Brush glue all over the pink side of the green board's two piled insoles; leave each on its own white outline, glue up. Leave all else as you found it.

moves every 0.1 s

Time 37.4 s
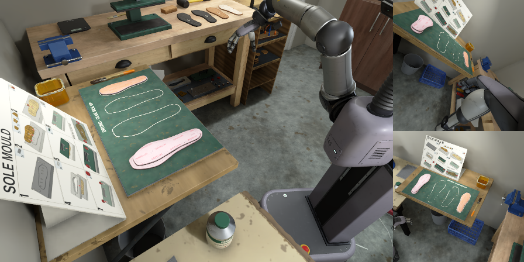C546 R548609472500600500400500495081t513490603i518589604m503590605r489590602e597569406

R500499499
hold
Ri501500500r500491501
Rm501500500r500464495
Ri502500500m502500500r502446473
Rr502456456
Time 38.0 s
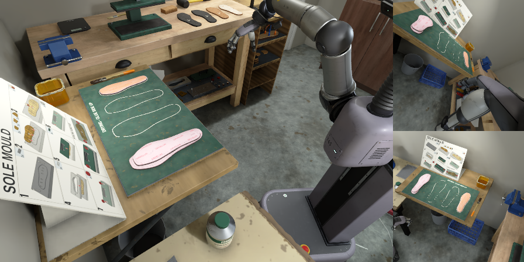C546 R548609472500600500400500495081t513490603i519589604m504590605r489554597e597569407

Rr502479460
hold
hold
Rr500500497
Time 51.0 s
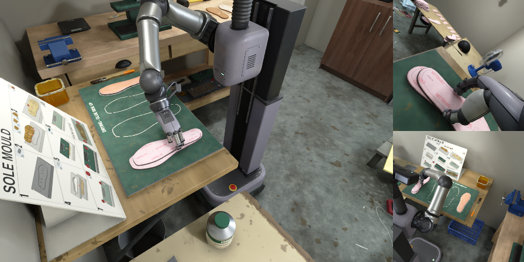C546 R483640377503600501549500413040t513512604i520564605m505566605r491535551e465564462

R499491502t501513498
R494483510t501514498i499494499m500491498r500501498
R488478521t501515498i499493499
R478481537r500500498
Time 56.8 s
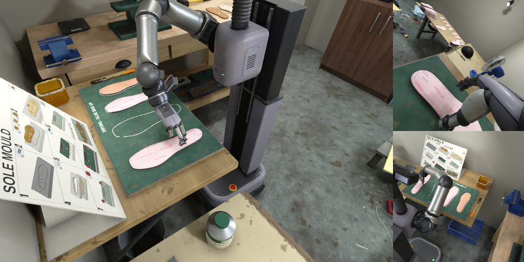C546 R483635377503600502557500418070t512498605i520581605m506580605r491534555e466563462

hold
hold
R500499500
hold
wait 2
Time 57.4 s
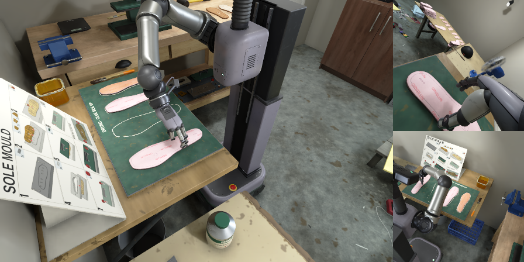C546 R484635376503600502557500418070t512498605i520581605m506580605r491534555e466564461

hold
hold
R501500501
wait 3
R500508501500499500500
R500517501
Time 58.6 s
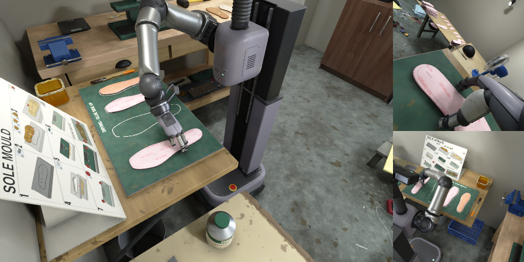C546 R484642377503600502558500418070t512498605i520581605m506580605r491534555e464567460

R501501500
R501500500t500504500i500496500m500496500
Rt500508500i500493500m500493500
Rt500505500i500498500m499497500
Rt500504500i500499500m499497500r500500498
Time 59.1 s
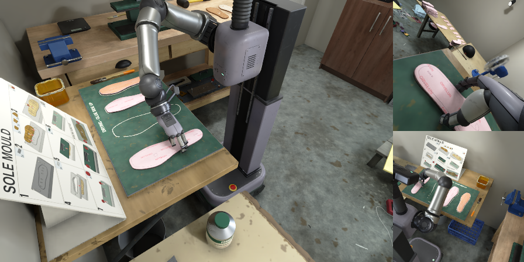C546 R484643377503600502558500418061t513503605i520576605m506577605r491534555e464567460

Rt500504500i500498500m500497500
Rr500500498
Rm500497500r500500498
Rt500504500i500497500m500496500
hold
Rr500500499
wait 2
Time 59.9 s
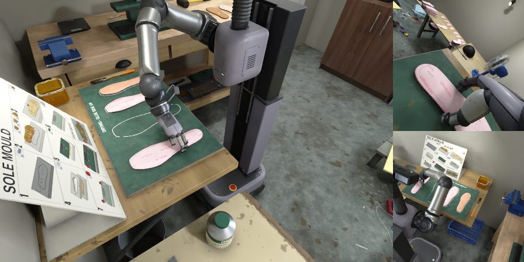C546 R484643377503600502558500418057t513505605i520575605m505575605r491534551e464567460

R493500512
R486500524
R477500538
R474500544
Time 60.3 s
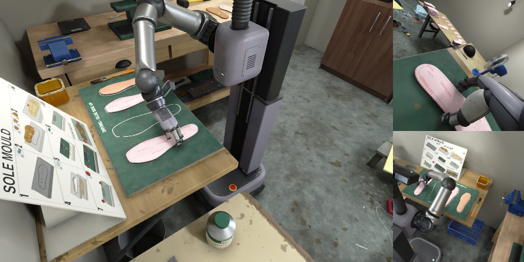C546 R479643385503600501558500418057t512505604i520575605m506575605r491534551e462566466

R472500546
R472500546
R472500546
R473500545
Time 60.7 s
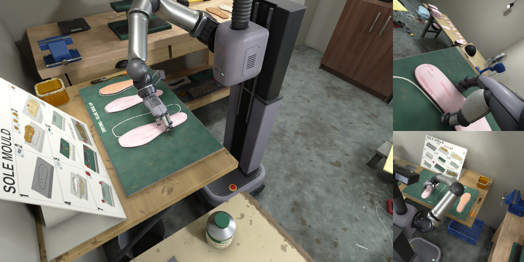C546 R469643401503600501558499418057t512505604i520575605m506575605r491534551e456565482

R476500541
R481500533
R489500520
R495500509t502504500
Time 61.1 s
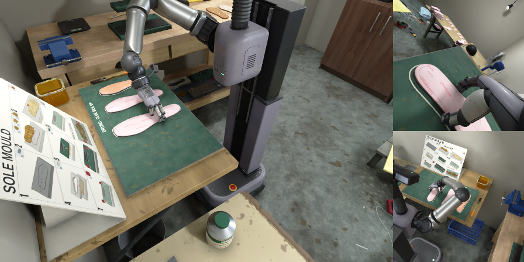C546 R463643412503600501558499418057t512505604i520575605m506575605r491534551e455566494

hold
hold
hold
Rt500502500i500499500m500499500
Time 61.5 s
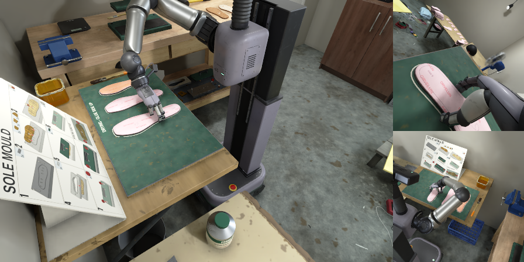C546 R463643412503600502558500418057t514505604i520575605m506575605r491534551e455566494

Rt499500500i500499500m499500500
Rt499498500i500502500m500502500
hold
Rt500499500i500502500m500502500
hold
R501496499m500502500
R501490499m500502500
R498480503t499509500i500491500m500491500r500500504
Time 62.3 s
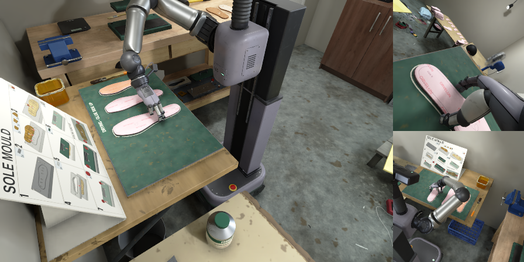C546 R463642412503600502558500418062t513503604i520577605m505577605r491534551e455565494

R494470511t499512500i500488500m500488500
R485469525500501500500t500512500i500488500m500488500
R474476541t500511500i500488500m500488500
R466485554500502501500t500502500i499499500m500499500
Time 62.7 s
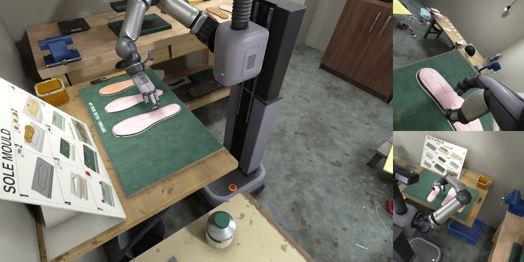C546 R458632419503600501557500418036t513515605i520563605m505564605r491534555e457563504

R461490560t500503500i499498500m500498500r500500498
R461491562500501501500t500503500i500497500m500497500r500500501
R461492562500501501500t500503499m500496499r500499500
R461492562t500502500i500497500m500497500r500500501e510522546
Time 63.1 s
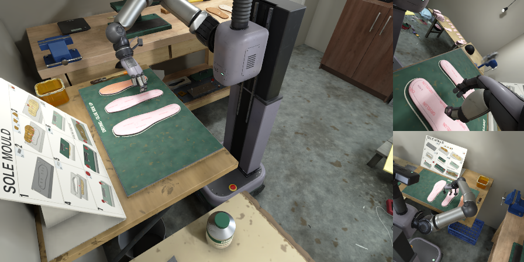C546 R445629441502600500556499417028t513519604i520560605m505560605r491534555e460567522

R460492561500501501500t500503500m500499500
R460492561501501501500t500504500i500499500m500499500r500500498
R460493561501502501500t500501500i500498500r500500501
R461494561t500499500i500499500m500499500r500500501
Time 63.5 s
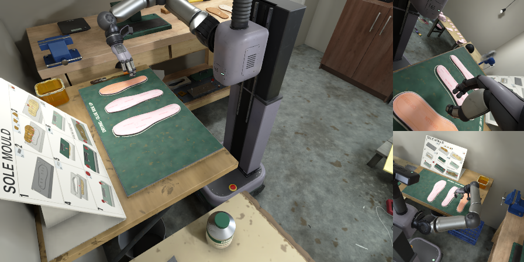C546 R431626462501600500555499416024t513522604i520558605m505559605r491534554e464575535

R462495559500501501500
R466499554500501501500i500501500
R470506546
R476513537
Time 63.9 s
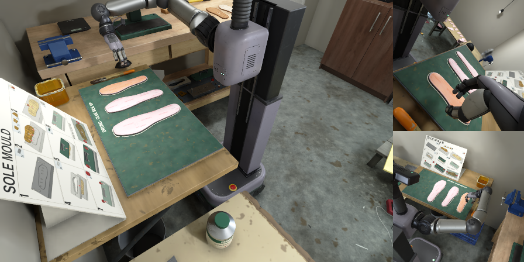C546 R419626482501600499553499415025t513521604i520558605m505558605r491534556e466580540

R481519528
R488519519
R494513510
R498505504
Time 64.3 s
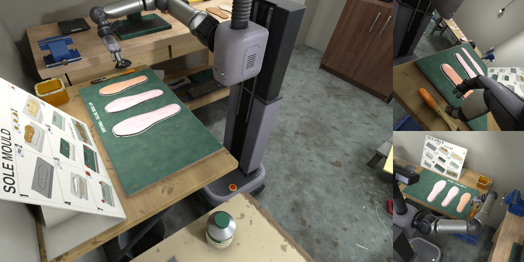C546 R414632490501600499553499415025t513520604i520558605m505558605r491534556e465582540

hold
hold
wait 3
R501499498
hold
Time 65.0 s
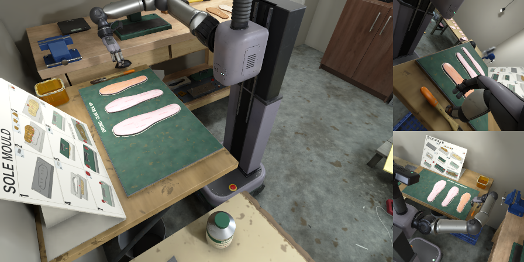C546 R414633490500600500553500415025t513520604i520558605m505558605r491534556e465582539

hold
hold
R498509500493501496500
R496519502487502492500
R495526502485503491500
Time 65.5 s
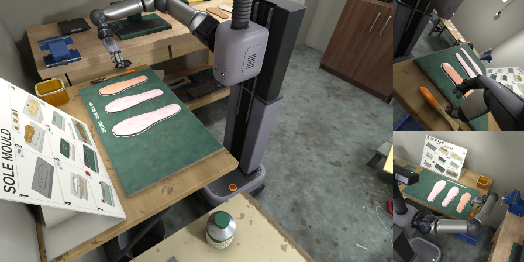C546 R413635490504600493552492415025t513520604i520558605m505558605r491534556e463584539

R495526502488502493500
R498522500493502496500
R500518500498500499500t500503500i500497500m500497500
R499512502504497503500t500504499m500498499r500500499
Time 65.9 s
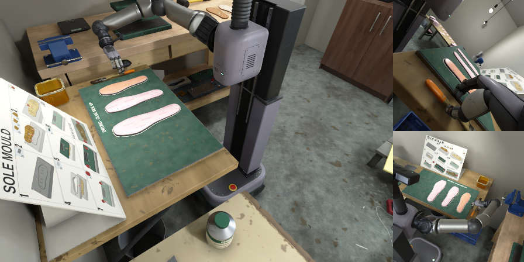C546 R412643490510598482550480416024t513521604i520558605m505557605r491534556e461587537

R498508505509495506500t500503500m500498500r501500500
R498504503513495509500t500504499i500498499m500498499
R501503499514497509500t500500501i500499500m500499501
R502501498510499507500t500502500i500497500m500499500
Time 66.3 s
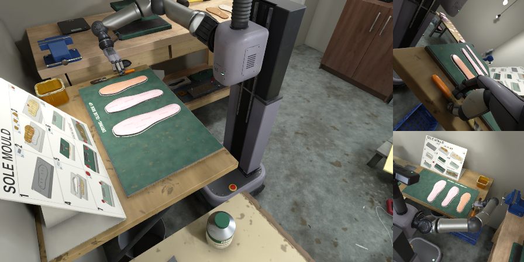C546 R411646492503600495555495417017t513525604i520555605m505555604r492534555e461585536

Rt501507498i499495499m500497499r499500498
Rt500498500i500501500m500501500r499500500
Rt500501501i500497501m500497501
Rt499496501i500502500m500497501
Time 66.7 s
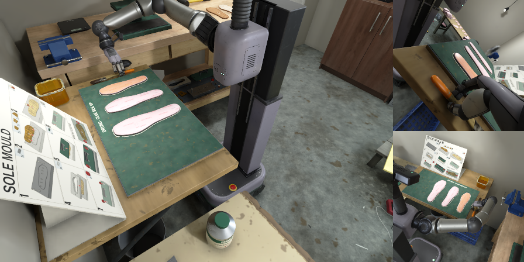C546 R411646492500600500555500417015t513526604i520552605m505554605r491534555e462584537

Rm500496500
Rm500495500
Rt500498500m500495500
Ri500501500m500495500
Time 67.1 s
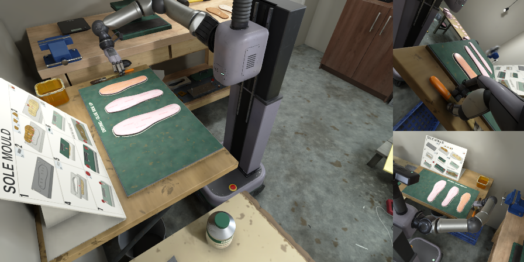C546 R411646491500600500555500417015t512524604i519554605m505549606r491534555e462584537

Rt500503499m500499499
Rt501509498i500498500m500498499r500500499
Rt501515496i500495499m499496497r500500497
Rt501514496i500494499m499494497
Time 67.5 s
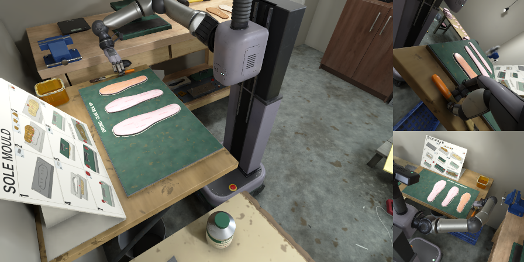C546 R411646492500600500555500417011t513527604i519553605m505548605r491534554e462584537

Rm499493497
Ri499496499m500492496r500500498
Rr500500498
Rr500500498
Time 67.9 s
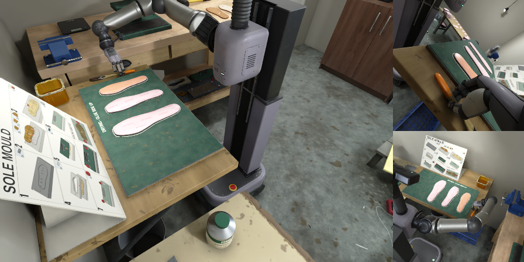C546 R411646491500600500555500417009t514528604i519552605m505548605r491534551e462584537

hold
Rt499511497r500501498
R501498499
R501492499
R501483498r500501498
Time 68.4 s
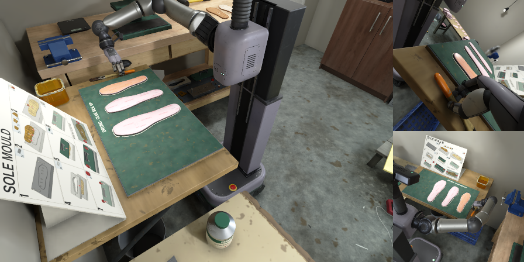C546 R411646491500600500555500417009t513528604i519551605m505548605r491535549e462584537

R500469491498503498500
R500457481495508496500
R498451459489517492500
R496451439483526488500
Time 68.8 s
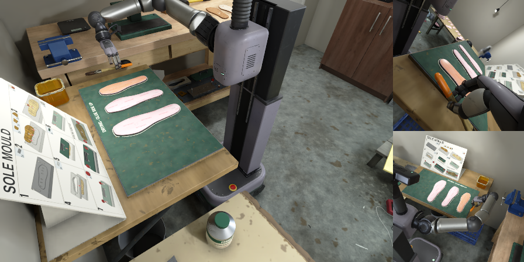C546 R411635488502600496550495414009t513528604i519551605m505548605r491536547e462581536

R491453426479532485500
R486452424477535484500
R480451428476536483500
R475451433475536483500
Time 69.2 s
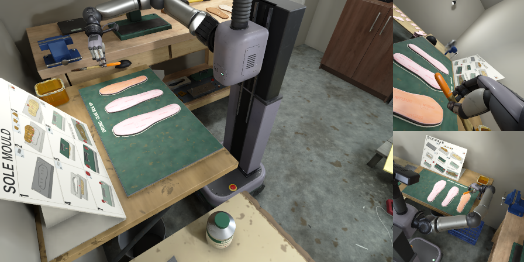C546 R406616459513593466507464407009t513528604i519551605m505548605r491536547e460578532

R470453439475536483500t498511496m499493497
R466454444476536484500
R462456452476536484500
R459459459476536484500
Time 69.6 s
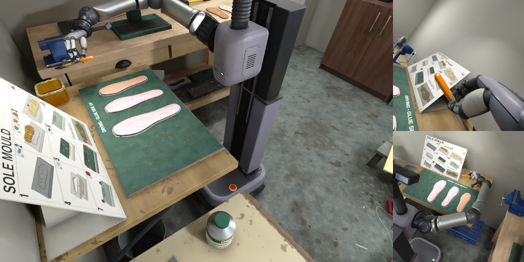C546 R394600439509576436462443427009t513528604i519552605m505548605r491536547e458576526

R457463467476536484500
R456467474476536484500
R456472481476536484500
R456477487477536484500
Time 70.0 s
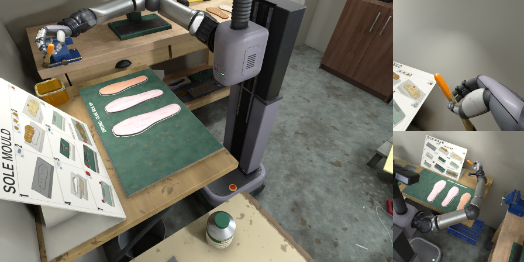C546 R379587428490555417428438468009t512528604i519552605m505548605r491536547e455577521

R458484494477537483500
R460489501477537483500e486531484
R465495507477535484500
R470498510478533486500
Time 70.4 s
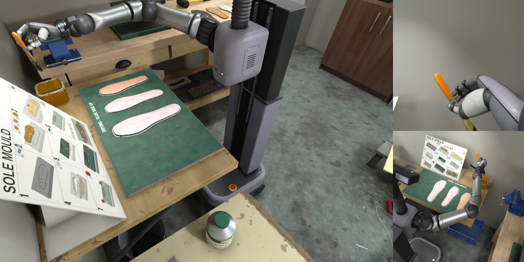C546 R363582427463536414414453518009t512528604i519552605m505548605r491536547e450586515

R477503511480530487500
R482506511482528488500
R486511514482529487500
R488515515480531486500
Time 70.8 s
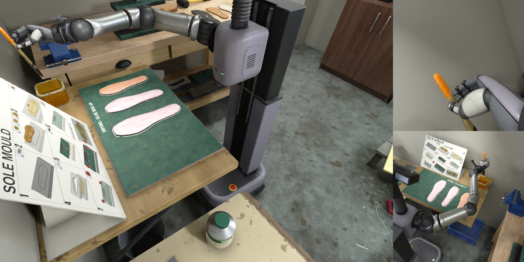C546 R355584432439524425421475556009t512528604i519552605m505548605r491536547e448590509

R491517515482529487500
R495514512485524489500
R498509508491516493500
R500504505494509496500
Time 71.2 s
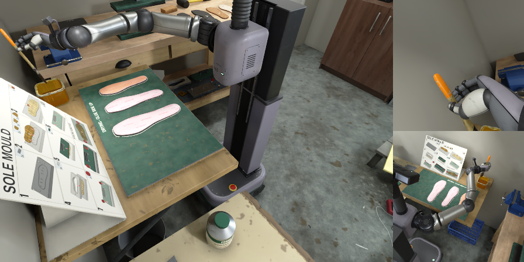C546 R352589437422521442440498580009t512528604i519551605m505548605r491536547e446591501

Rt498510497i500496499
hold
R501499499
hold
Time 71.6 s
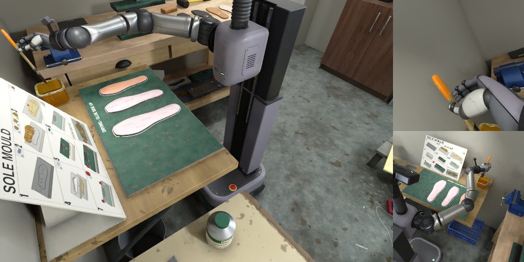C546 R352589438420521444443500582009t511528604i519551604m505548605r491536547e446591501

hold
R498512501505499503500
R496526503509498506500
R496539503508498506500
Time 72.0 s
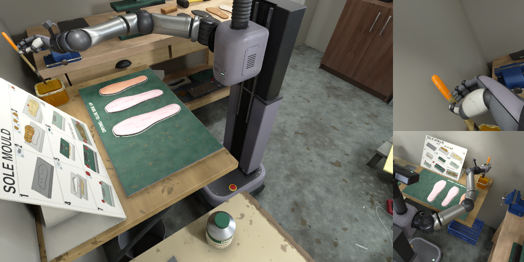C546 R351591438420521444442497581009t511528604i519550604m505548605r491536547e446592501

R498542502t501511496m500492496
R501537500
R502529500e499515500
R502517500
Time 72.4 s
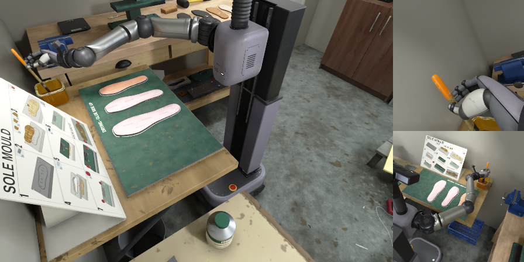C546 R350606438420520444441490580009t512528604i519550604m505548605r491536547e446598501

R501509500
hold
R502500499
hold
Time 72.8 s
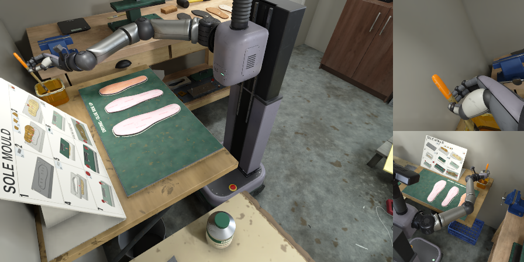C546 R350609439420521444441490580009t512528604i519550604m505548605r491536547e446599501

hold
hold
hold
hold
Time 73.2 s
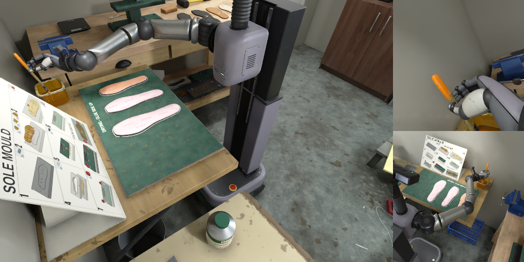C546 R350609438420521444441491580009t512528604i519550604m505548605r491536547e446599501

R502498500
hold
hold
hold
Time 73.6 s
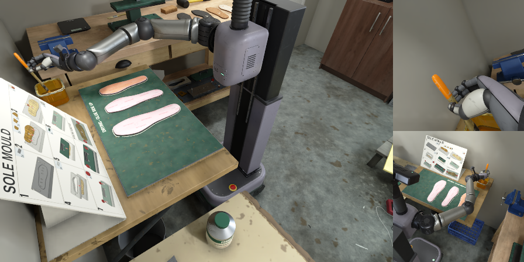C546 R350609439420521444441491580009t512528604i519550604m505548605r491536547e446599502

R501482500
R502465500
R504448498
R509445494501500499500
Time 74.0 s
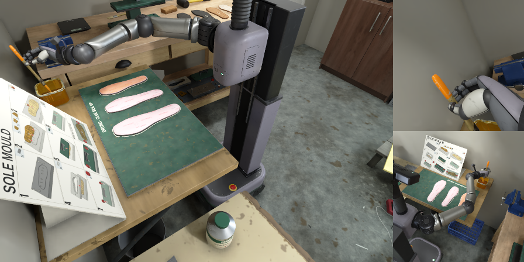C546 R350600439420521444441491580009t512528604i519550604m505548605r491536547e446595502

R524458482503501497500
R540476469504501494500e501487490
R553493459505502492500
R557502455506502491500
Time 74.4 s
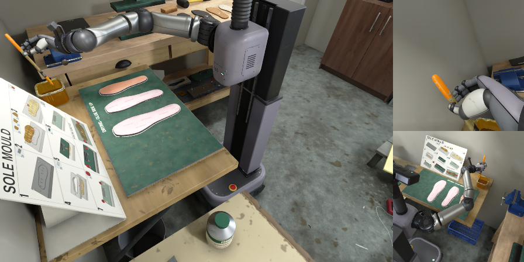C546 R359590432420526445441491581009t512528604i519550604m505548605r491536547e446590499

R557506455506502492500t501511497
R556509456506502492500
R554511457506502492500
R552513459505502492500e505498464
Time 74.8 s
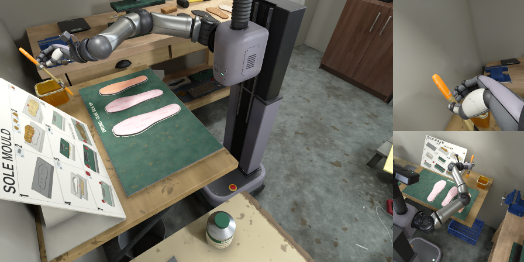C546 R380593415423539450443491582009t512528604i519550605m505548605r491536547e447587489

R550515460505501492500e506502463
R548516462505501493500
R547518463505501493500
R546518464505501493500
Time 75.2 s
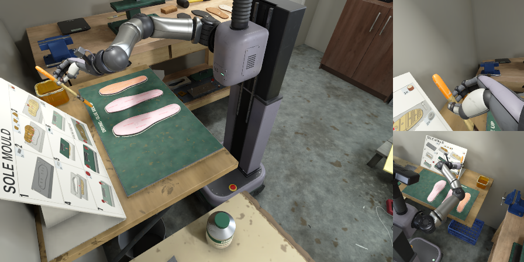C546 R396599401426549454443491582009t512528604i519551605m505548605r491536547e449587476

R545519464504502493500
R544519466504502493500
R540517469504501494500
R533514475504501495500
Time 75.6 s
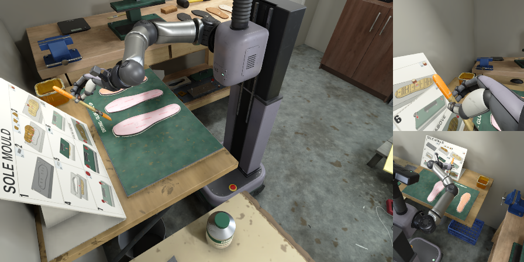C546 R411606389429557458444492583009t512528604i519551605m505548605r491536547e455589462

R521508484
hold
hold
hold
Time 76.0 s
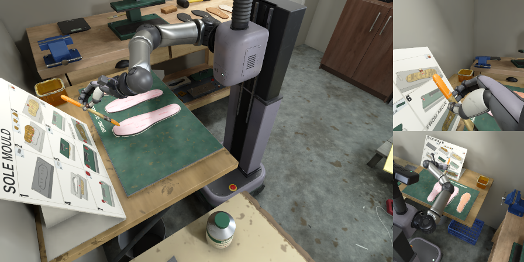C546 R416609385431560460445492583009t512528604i519551605m505548605r491536547e457589457

hold
hold
R500506500501500498500
R499512499502500497500
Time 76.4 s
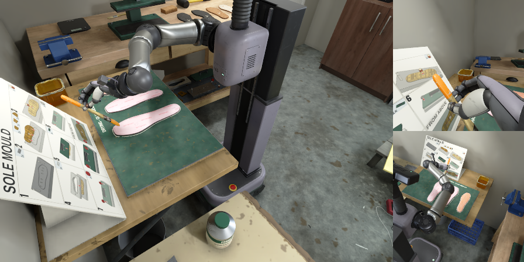C546 R416609385431560460444492583009t512528604i519551605m505548605r491536547e457589457

R496518498502500497500
R497519498501500498500
R511516506502500497500
R529512516503499495500e493497511
